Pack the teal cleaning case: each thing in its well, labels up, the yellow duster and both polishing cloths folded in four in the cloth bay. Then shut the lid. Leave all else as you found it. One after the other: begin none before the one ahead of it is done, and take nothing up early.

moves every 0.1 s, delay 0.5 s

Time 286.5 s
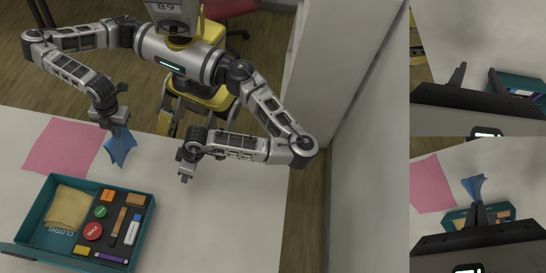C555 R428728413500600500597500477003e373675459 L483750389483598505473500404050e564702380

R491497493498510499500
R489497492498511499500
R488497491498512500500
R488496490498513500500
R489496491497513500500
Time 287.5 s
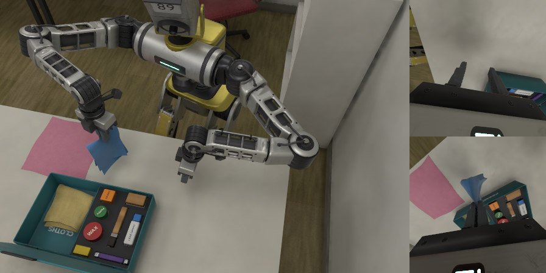C555 R419725406500600495585497447003e371675462 L483750389483598505473500404050e564702380

R488497489497513499500
R488498489497512499500
R488498488497512499500
R488499487497512499500e501497500
R488499487497512499500
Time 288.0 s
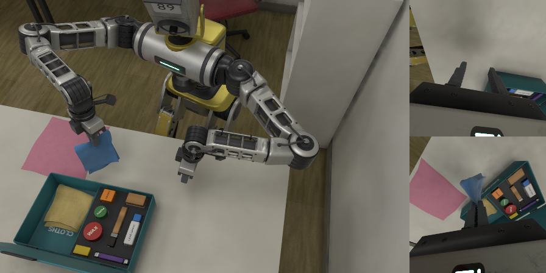C555 R412723401499599490569493428003e370674464 L483750389483598505473500404050e564702380

R488499486496512499500
R487500485496512498500
R487501484496512498500
R488501484496512498500
R488501484496512498500
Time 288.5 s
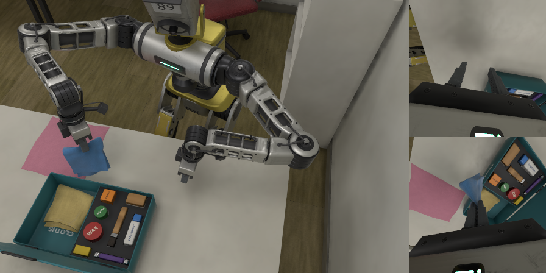C555 R406722394498599485551488415003e370674464 L483750389483598505473500404050e564702380

R487501483496512498500
R487501482496512498500
R487501483496511498500
R487501483495511498500
R487501483495512498500
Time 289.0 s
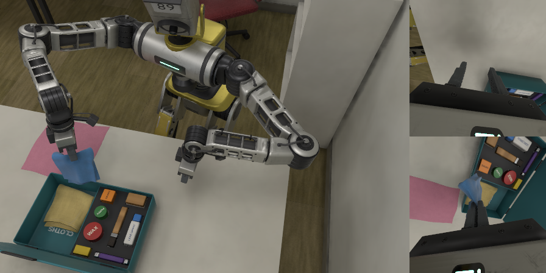C555 R399722386497598479531481407003e370675463 L483750389483598505473500404050e564702380

R487502483496512498500
R487501483496512498500
R487501483495512498500
R487502482495511498500
R487505481495511498500
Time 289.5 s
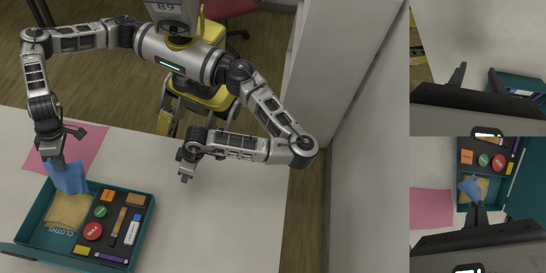C555 R392723377496596472509473404003e371677460 L483750389483598505473500404050e564702380

R487508480495510498500
R489512480495507499500
R491516480496505500500
R494518481496502501500
R496519483496501501500
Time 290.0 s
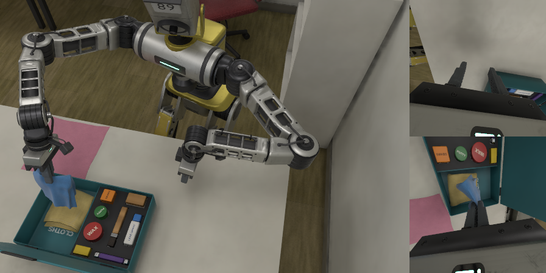C555 R385724368493594466488465407003e373679456 L483750389483598505473500404050e564702380

R497517485497500501500
R497516486498500500500
R498514488498500500500
R497513490
R498510491498500501500
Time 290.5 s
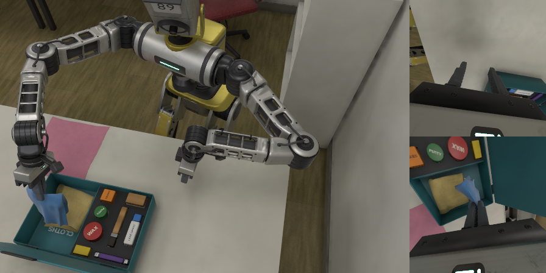C555 R381732357491591460479459411003e377685450 L483750389483598505473500404050e564702380

R498509493
R499506495
R500505496
hold
hold
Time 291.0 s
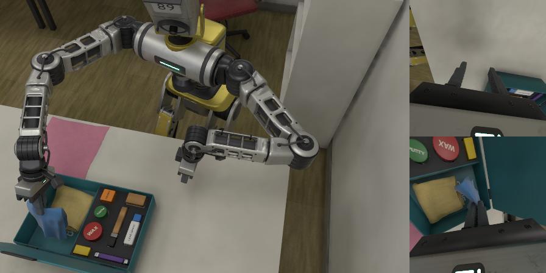C555 R379739351490590457479456413003e380689447 L483750389483598505473500404050e564702380

hold
R499500500
hold
hold
hold
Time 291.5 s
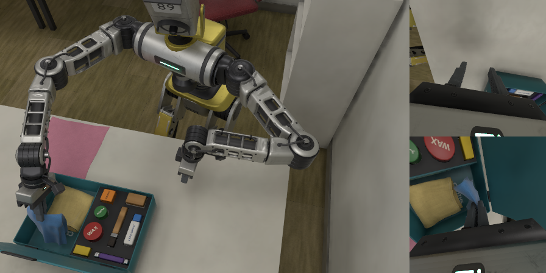C555 R379742348490589456479455413003e381691445 L483750389483598505473500404050e564702380

hold
hold
hold
hold
R500503500
R500506501
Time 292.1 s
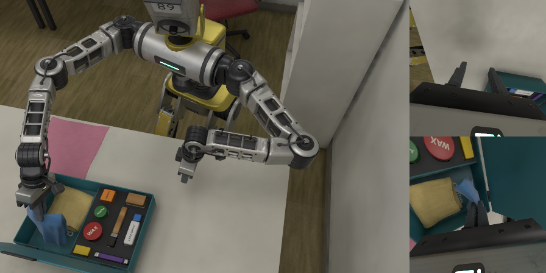C555 R379742348490589456479455413003e381691445 L483750389483598505473500404050e564702380

R501510502501500499500
R501510503
R502510506502500499500
R502509510
R502507513503500499500
R503505514e492495508
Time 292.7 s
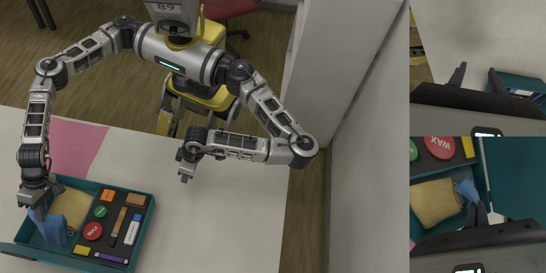C555 R379745349490589456479455413003e381692445 L483750389483598505473500404050e564702380

R503504514503500500500
R504503514503500500500
R503504514503500499500
R503505514503500499500
R503506514503500499500
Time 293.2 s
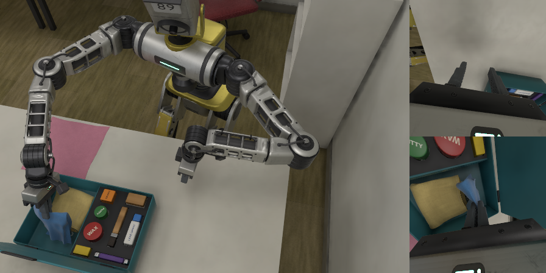C555 R380749353491591460478459412003e379693447 L483750389483598505473500404050e564702380

R503507513
R503508513502500499500
R503509512503500499500
R503509512503500499500
R503510511503500499500
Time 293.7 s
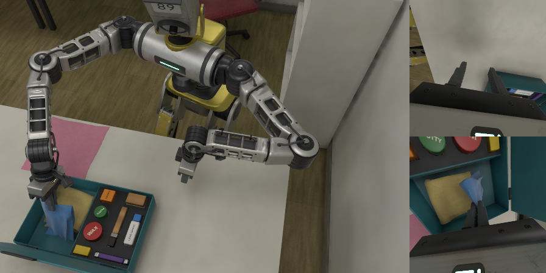C555 R382751362492593464478464409003e374691452 L483750389483598505473500404050e564702380

R502510511
R502510510502500500500
R502511510502500500500
R502511509502500500500
R502512509502500499500
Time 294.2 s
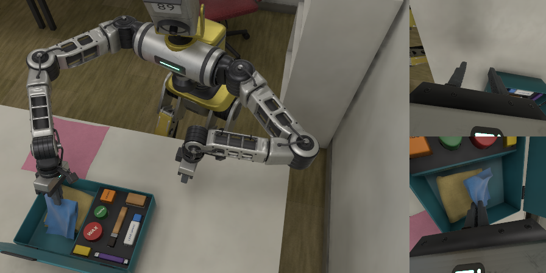C555 R383755367493595468478467408003e372692454 L483750389483598505473500404050e564702380

R502512508502500499500
R502512508
R502511507502500500500
R501510507
R502509506
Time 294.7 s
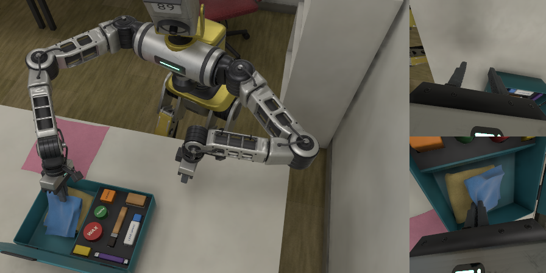C555 R384761373494596471478471407003e370694457 L483750389483598505473500404050e564702380

R501507505501500500500
R501505503
hold
R500501501
hold
